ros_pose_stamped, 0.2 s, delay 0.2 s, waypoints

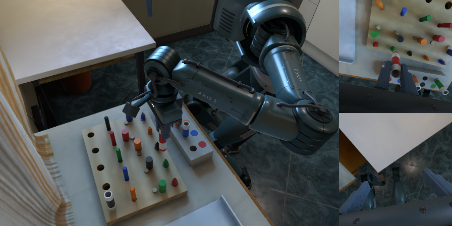R 372 -187 222, 0 0 -100, 0 -100 0, 110. L 354 406 178, 0 0 -100, 36 -93 0, 19. Base. Camera 375 849 727, -6 -67 -74, -100 7 1
right_pose: {position: {x: 0.3723, y: -0.1867, z: 0.2224}, orientation: {x: -1.000, y: 0.000, z: 0.000, w: 0.000}}
right_gripper: {position: 0.1100}
left_pose: {position: {x: 0.3538, y: 0.4064, z: 0.1778}, orientation: {x: -0.983, y: -0.183, z: -0.002, w: 0.000}}
left_gripper: {position: 0.0194}
base: {forward: 0.0000, left: 0.0000, turn_left: 0.000}

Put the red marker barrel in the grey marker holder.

left_pose: {position: {x: 0.2753, y: 0.3756, z: 0.1506}, orientation: {x: -0.983, y: -0.183, z: 0.003, w: 0.000}}
left_gripper: {position: 0.0162}
base: {forward: -0.0004, left: -0.0001, turn_left: 0.000}
